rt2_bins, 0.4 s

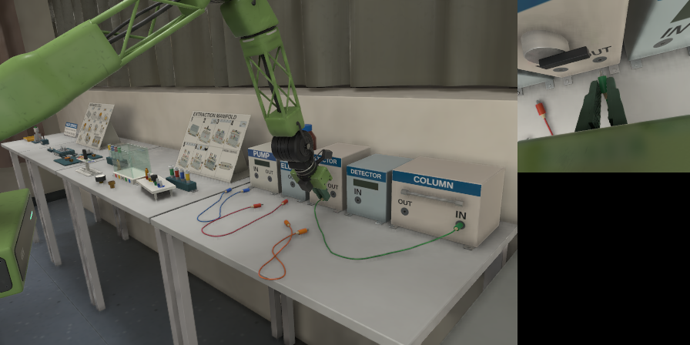R 963 172 47, 55 17 -82, 30 -95 0, 12. Base. Camera 306 -784 489, 40 87 -28, 90 -43 -8

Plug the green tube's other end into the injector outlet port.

0 134 128 129 128 128 128 255 128 128 128
